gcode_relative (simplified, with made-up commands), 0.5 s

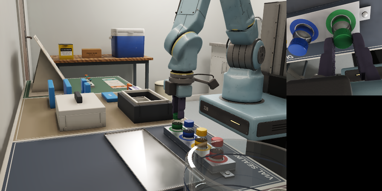R 420 187 73, 0 -1 -100, -1 -100 1, 24. Camera 778 871 308, -33 -91 -23, -94 34 1

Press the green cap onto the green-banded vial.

G91 G1 X-0.4 Y-0.1 Z-7.2 A0.0 B0.0 C0.0 S0.0
